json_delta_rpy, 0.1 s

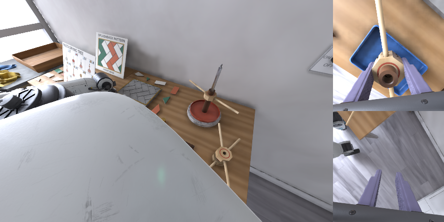R 470 -234 363, 0 0 -100, 93 -37 0, 32. L 151 524 30, 0 0 -100, 93 -37 0, 57. Base. Head 53 49. Camera 118 62 557, 40 53 -75, 80 -61 0

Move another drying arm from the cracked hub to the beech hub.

{"left": {"grip": 0.52}}
